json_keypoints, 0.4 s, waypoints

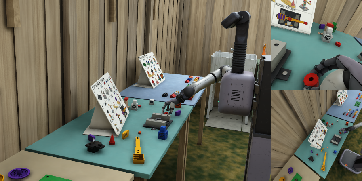R 446 -207 18, 17 44 -88, 93 -36 0, 23, tips 13 21 104, 20 56 105, 6 56 105, -8 36 48. Base. Camera 70 1680 651, 29 -93 -25, -95 -31 4
{"arm": {"points": [425.6, -260.1, 123.9, 426.4, -199.3, 18.3, 466.2, -214.7, 18.4], "thumb": [12.9, 21.0, 104.4], "index": [19.8, 56.0, 105.1], "middle": [5.8, 56.4, 104.8], "ring": [-8.5, 35.5, 47.6]}, "base": [0.0, 0.0, 0.000]}

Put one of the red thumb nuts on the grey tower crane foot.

{"arm": {"points": [424.6, -262.3, 119.5, 433.4, -201.9, 15.3, 459.2, -211.9, 15.4], "thumb": [14.7, 35.8, 99.9], "index": [18.8, 48.7, 103.0], "middle": [5.2, 48.9, 102.6], "ring": [-8.4, 35.1, 47.9]}, "base": [0.1, -0.2, 0.000]}
